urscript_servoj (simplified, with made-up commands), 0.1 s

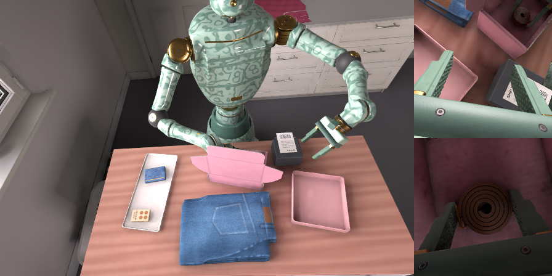R joints 45 36 -59 100 -140 67 -34, 492 -87 27, 24 52 -82, 90 -43 -1, 64. L joints 85 41 -73 74 -91 85 -83, 593 167 236, 6 -67 -74, -100 -9 0, 71. Torso joints 315. Base. Camera 1026 -255 1038, -59 5 -81, 20 97 -9
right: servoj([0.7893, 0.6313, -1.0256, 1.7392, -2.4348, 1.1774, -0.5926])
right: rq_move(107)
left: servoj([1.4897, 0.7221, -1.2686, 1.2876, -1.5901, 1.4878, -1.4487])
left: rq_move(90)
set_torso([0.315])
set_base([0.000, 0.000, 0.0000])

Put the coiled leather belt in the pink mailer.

right: servoj([0.7826, 0.6277, -1.0272, 1.7293, -2.4347, 1.1675, -0.5963])
right: rq_move(76)
left: servoj([1.4898, 0.7213, -1.2690, 1.2857, -1.5900, 1.4887, -1.4496])
set_base([0.000, 0.000, -0.0003])
